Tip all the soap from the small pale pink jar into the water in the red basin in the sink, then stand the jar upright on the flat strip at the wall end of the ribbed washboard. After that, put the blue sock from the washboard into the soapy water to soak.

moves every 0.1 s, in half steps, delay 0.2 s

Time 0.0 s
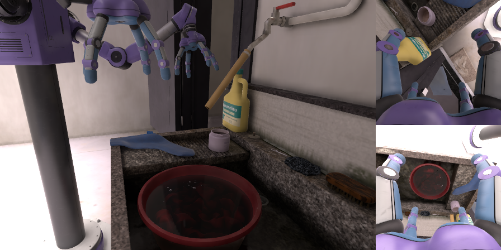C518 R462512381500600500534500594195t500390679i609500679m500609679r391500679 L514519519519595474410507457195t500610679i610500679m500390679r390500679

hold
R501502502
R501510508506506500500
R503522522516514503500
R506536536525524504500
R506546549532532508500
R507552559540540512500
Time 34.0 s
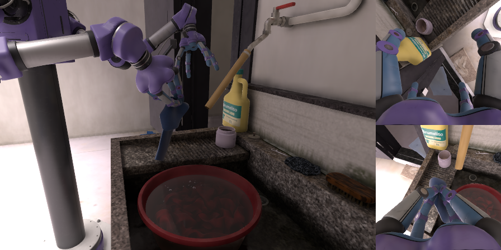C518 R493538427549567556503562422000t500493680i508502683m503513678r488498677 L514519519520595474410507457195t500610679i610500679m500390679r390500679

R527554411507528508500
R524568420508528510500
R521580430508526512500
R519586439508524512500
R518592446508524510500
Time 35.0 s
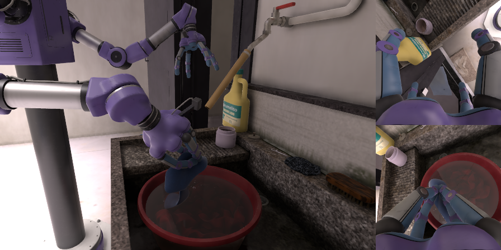C518 R506574387558570541457569442000t500493680i508502683m504513678r488499677 L514519519520595474410507457195t500610679i610500679m500390679r390500679

R521574470506518511500
R525568468506518513500
R528562465506516513500
R530552463504516513500
R526536464504514511500
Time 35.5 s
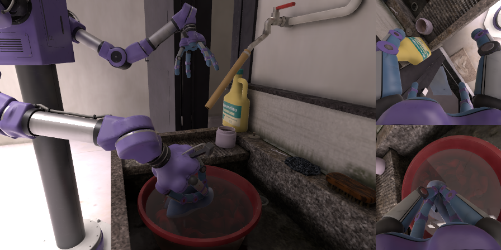C518 R511595378556574537441568456000t500494680i509502683m504513678r488499677 L514519519520595475410507457195t500610679i610500679m500390679r390500679

R521522470503512509500
R513512483
hold
hold
hold
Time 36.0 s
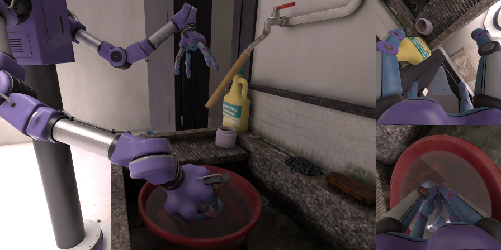C518 R517604370553577535431564466000t500494680i509502683m504513678r488499677 L514519519519595475410507457195t500610679i610500679m500390679r390500679

Rt500530479i453498464m496461471r536501473
Rt500518486i470498480m496473480r525501482
Rt500494497i496498491m496497494r501501495
Rt500480499i519498496m496515500r484501501
Rt500481500i524499498m496519501r480503502
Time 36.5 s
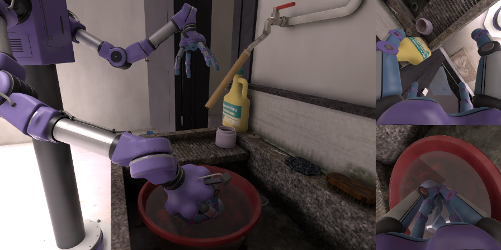C518 R517604369554577535431564465000t500493680i509502683m504513679r488499677 L514519519519595474410507457195t500610679i610500679m500390679r390500679

Rt500484501i521500500m497520503r480503504
Rt500492500i511500500m499510502r491501502
Ri503500500m500502501r498500501
R500496500t500494500i505500500m501503500r497500500
R500480500i504500500m501504500
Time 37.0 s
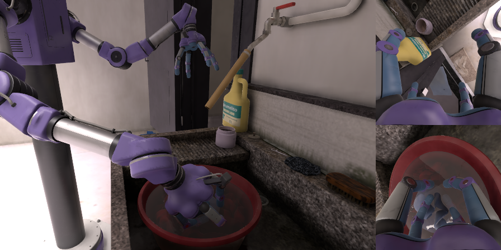C518 R517604369554577535431564465040t500472679i530500679m500531678r468500679 L514519519519595474410507457195t500610679i610500679m500390679r390500679

R496458501499502498500t500494500i505500500m500506500r496500500
R491440503503504495500t500494500i506500500m500506500r495500500
R484426508506504492500t500494500i506500500m500505500r495500500
R477412512507504489500t500493500i508500500m500507500r492500500
R468404517506504487500
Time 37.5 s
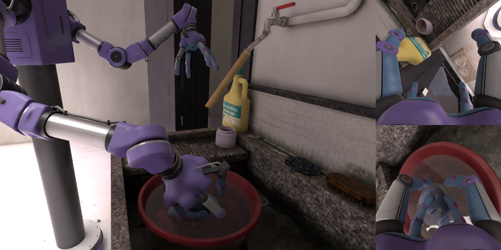C518 R516596370556576534432565467055t500463679i536500679m500538679r463500679 L514519519519595474410507457195t500610679i610500679m500390679r390500679

R460402518506502492500t500492500i508500500m500508500r491500500
R456406519506496498500t500495500r494500500
R458414520503492503500t500492500i509500500m500509500r491500500
R463426517503492508500t500495500i506500500m500505500r495500500
R468440513501492510500t500491500i509500500m500509500r491500500
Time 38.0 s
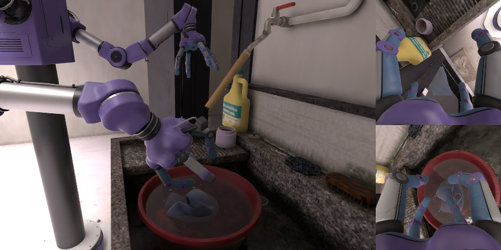C518 R507571374562570535436571471075t500452679i547500679m500547679r453500679 L514519519519595474410507457195t500610679i610500679m500390679r390500679

R476454510499492511500t500494500
R487474504499494509500
hold
hold
hold
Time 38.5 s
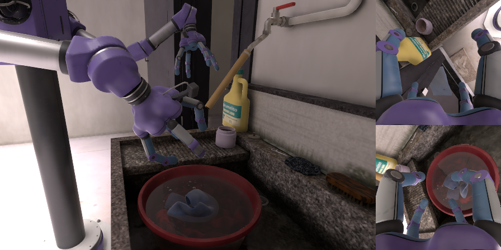C518 R500557378554575538432566467095t500443679i557500679m500557679r443500679 L514519519519595474410507457195t500610679i610500679m500390679r390500679

hold
hold
hold
hold
hold
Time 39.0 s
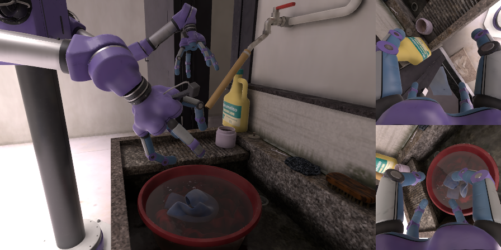C518 R500557378554575539432565467096t500442679i558500679m500558679r442500679 L514519519519595474410507457195t500610679i610500679m500390679r390500679

R507518502495500491500
R513540502489500485500
R517556501483498480500
R520564497478498480500
R522572497472498480500
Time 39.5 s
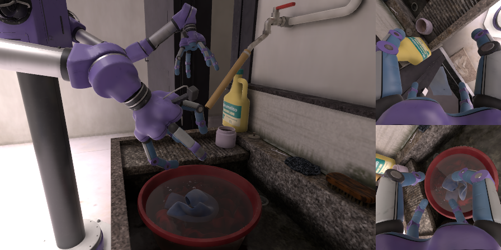C518 R501561378557574536436568464096t500442679i558500679m500558679r442500679 L514519519519595474410507457195t500610679i610500679m500390679r390500679

R523574499468496481500
R517574501468496486500
R515572499468498487500
R513566500472498491500
R512558498475498496500
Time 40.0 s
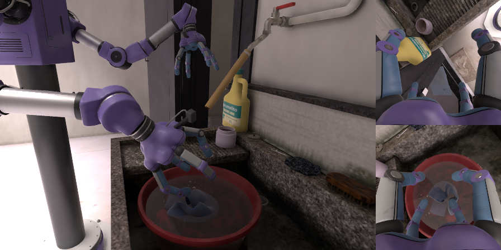C518 R507580377568570521449566445096t500442679i558500679m500558679r442500679 L514519519519595475410507457195t500610679i610500679m500390679r390500679

R510552499478500499500
R508546497483500499500
R506540498485500499500
R508536497487500500500
R516524492
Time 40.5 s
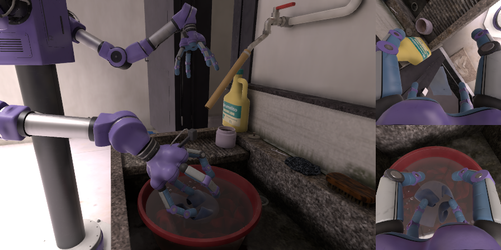C518 R510594376571570508453555431096t500442679i558500679m500558679r442500679 L514519519519595475410507457195t500610679i610500679m500390679r390500679

R527510487
R533504485
R535504484
R533504485
R529502486
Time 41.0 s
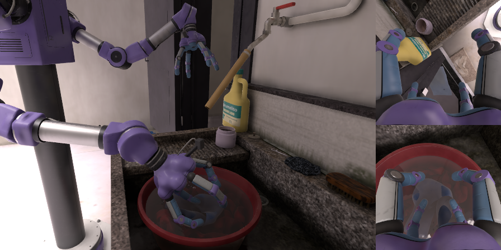C518 R516601374571570503453551428096t500442679i558500679m500558679r442500679 L514519519520595475410507457195t500610679i610500679m500390679r390500679

R518502492
hold
hold
hold
R498480501
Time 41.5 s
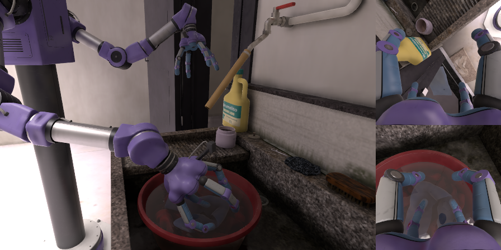C518 R522601371571571503453551428096t500442679i558500679m500558679r442500679 L514519519519595474410507457195t500610679i610500679m500390679r390500679

R496458499499500498500
R488440502499496496500
R480430504499494496500
R469420508499492496500
R460412511499490498500
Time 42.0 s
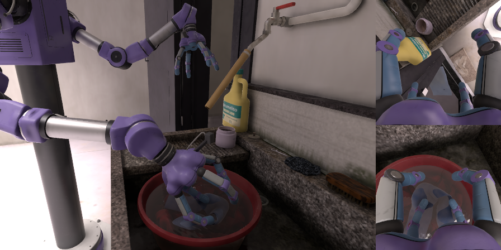C518 R520593371572569503454551427096t500442679i558500679m500558679r442500679 L514519519519595474410507457195t500610679i610500679m500390679r390500679

R454410513498488501500
R455412517497486503500
R460420520497488505500
R467428520496490508500
R473442515497492509500
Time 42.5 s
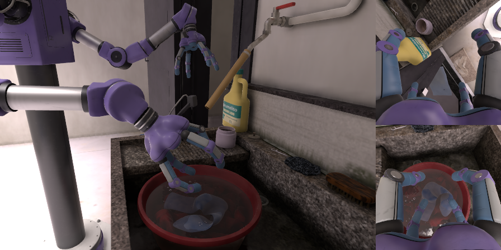C518 R510570374572569508461549422096t500442679i558500679m500558679r442500679 L514519519519595474410507457195t500610679i610500679m500390679r390500679

R479454513498494511500
R488474508
R497490503
hold
hold
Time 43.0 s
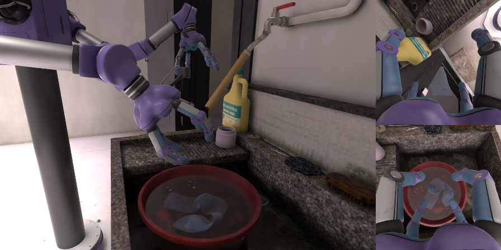C518 R503557379567574510463544418096t500442679i558500679m500558679r442500679 L514519519519595474410507457195t500610679i610500679m500390679r390500679

hold
hold
hold
hold
hold
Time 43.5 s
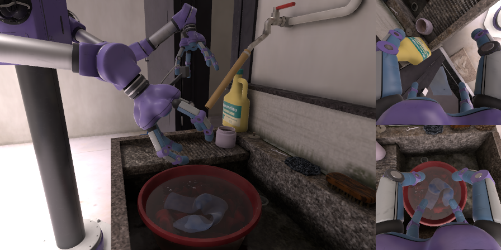C518 R503556379566574510463544418096t500442679i558500679m500558679r442500679 L514519519519595474410507457195t500610679i610500679m500390679r390500679

hold
hold
hold
hold
hold
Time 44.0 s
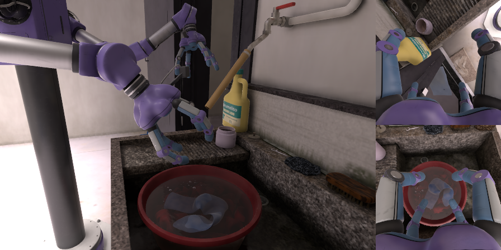C518 R503556379566574510463544418096t500442679i558500679m500558679r442500679 L514519519519595474410507457195t500610679i610500679m500390679r390500679

hold
hold
hold
hold
hold
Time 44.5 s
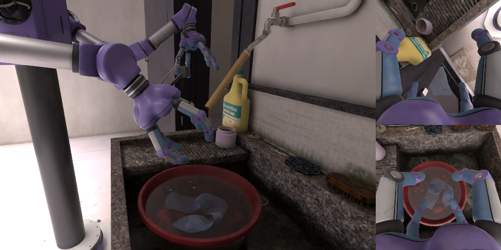C518 R503556379566574510463544418096t500442679i558500679m500558679r442500679 L514519519519595474410507457195t500610679i610500679m500390679r390500679

hold
hold
hold
hold
hold
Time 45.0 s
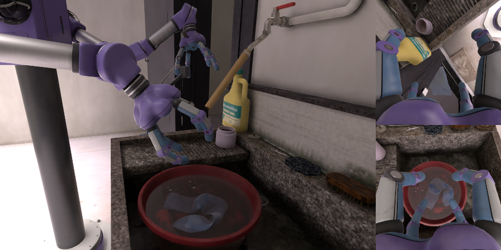C518 R503556379566574510463544418096t500442679i558500679m500558679r442500679 L514519519519595474410507457195t500610679i610500679m500390679r390500679

done
